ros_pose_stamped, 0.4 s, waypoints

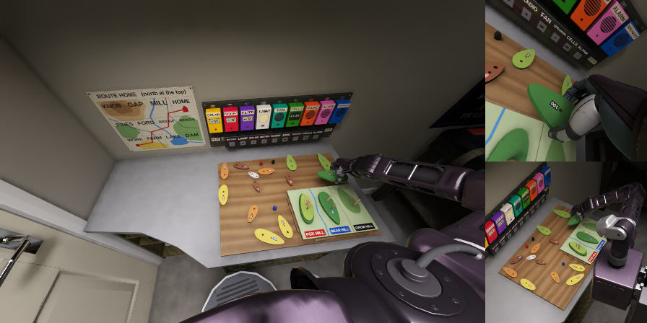R 386 -508 129, 0 0 -100, 91 -41 0, 51, tips 13 6 104, 18 69 105, 3 71 105, -11 70 102, -23 66 91. Base. Head -17 50. Camera 123 -26 683, 62 -19 -77, -29 -96 0
pose: {position: {x: 0.3862, y: -0.5078, z: 0.1292}, orientation: {x: -0.840, y: -0.543, z: -0.002, w: 0.000}}
gripper: {position: 0.0512}
thumb: {thumb_x: 0.0125, thumb_y: 0.0059, thumb_z: 0.1044}
index: {index_x: 0.0178, index_y: 0.0689, index_z: 0.1052}
middle: {middle_x: 0.0034, middle_y: 0.0705, middle_z: 0.1050}
ring: {ring_x: -0.0107, ring_y: 0.0700, ring_z: 0.1021}
little: {little_x: -0.0230, little_y: 0.0659, little_z: 0.0912}
base: {forward: 0.0000, left: 0.0000, turn_left: 0.000}
head: {pan: -0.297, tilt: 0.871}

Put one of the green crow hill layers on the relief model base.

pose: {position: {x: 0.3468, y: -0.5313, z: 0.1399}, orientation: {x: -0.941, y: -0.338, z: -0.002, w: 0.002}}
gripper: {position: 0.0375}
thumb: {thumb_x: 0.0127, thumb_y: 0.0250, thumb_z: 0.1025}
index: {index_x: 0.0170, index_y: 0.0589, index_z: 0.1042}
middle: {middle_x: 0.0037, middle_y: 0.0645, middle_z: 0.1041}
ring: {ring_x: -0.0103, ring_y: 0.0675, ring_z: 0.1019}
little: {little_x: -0.0229, little_y: 0.0665, little_z: 0.0913}
base: {forward: -0.0001, left: 0.0001, turn_left: 0.000}
